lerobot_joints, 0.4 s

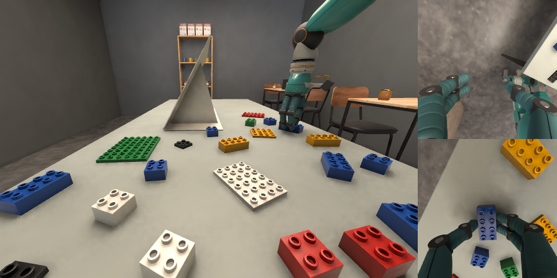R joints -22 133 22 86 127 -56 -100, 501 -478 24, 0 -1 -100, -28 96 0, 30, tips 0 -24 145, 12 23 147, -12 23 147. L joints 136 125 -83 131 -66 101 -52, 331 391 195, 0 0 -100, 0 -100 0, 60, tips 0 39 145, 12 -38 147, -12 -38 147. Torso joints 309. Base. Camera 171 -39 150, 85 -39 -35, -42 -91 0
{"right_j1.pos": -22.2, "right_j2.pos": 132.6, "right_j3.pos": 21.7, "right_j4.pos": 85.6, "right_j5.pos": 127.2, "right_j6.pos": -56.0, "right_j7.pos": -100.2, "right_grip.pos": 24, "right_thumb_x.pos": 0.0, "right_thumb_y.pos": -24.3, "right_thumb_z.pos": 145.4, "right_index_x.pos": 11.5, "right_index_y.pos": 22.6, "right_index_z.pos": 146.8, "right_middle_x.pos": -11.5, "right_middle_y.pos": 22.6, "right_middle_z.pos": 146.8, "left_j1.pos": 136.3, "left_j2.pos": 124.6, "left_j3.pos": -82.6, "left_j4.pos": 131.5, "left_j5.pos": -66.3, "left_j6.pos": 100.5, "left_j7.pos": -52.0, "left_grip.pos": 48, "left_thumb_x.pos": 0.0, "left_thumb_y.pos": 39.3, "left_thumb_z.pos": 145.3, "left_index_x.pos": 11.5, "left_index_y.pos": -38.2, "left_index_z.pos": 146.6, "left_middle_x.pos": -11.5, "left_middle_y.pos": -38.2, "left_middle_z.pos": 146.6, "t1.pos": 308.7, "forward.pos": 0.0, "left.pos": 0.0, "turn_left.pos": 0.0}

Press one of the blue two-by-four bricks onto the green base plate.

{"right_j1.pos": -16.9, "right_j2.pos": 131.9, "right_j3.pos": 19.7, "right_j4.pos": 86.0, "right_j5.pos": 127.1, "right_j6.pos": -59.3, "right_j7.pos": -100.0, "right_grip.pos": 10, "right_thumb_x.pos": 0.0, "right_thumb_y.pos": -16.0, "right_thumb_z.pos": 143.1, "right_index_x.pos": 11.5, "right_index_y.pos": 15.7, "right_index_z.pos": 145.4, "right_middle_x.pos": -11.5, "right_middle_y.pos": 15.7, "right_middle_z.pos": 145.4, "left_j1.pos": 136.2, "left_j2.pos": 124.7, "left_j3.pos": -82.8, "left_j4.pos": 131.5, "left_j5.pos": -66.4, "left_j6.pos": 100.3, "left_j7.pos": -52.1, "left_grip.pos": 48, "left_thumb_x.pos": 0.0, "left_thumb_y.pos": 39.1, "left_thumb_z.pos": 145.4, "left_index_x.pos": 11.5, "left_index_y.pos": -38.9, "left_index_z.pos": 146.5, "left_middle_x.pos": -11.5, "left_middle_y.pos": -38.9, "left_middle_z.pos": 146.5, "t1.pos": 309.7, "forward.pos": 0.1, "left.pos": 0.0, "turn_left.pos": 0.0}
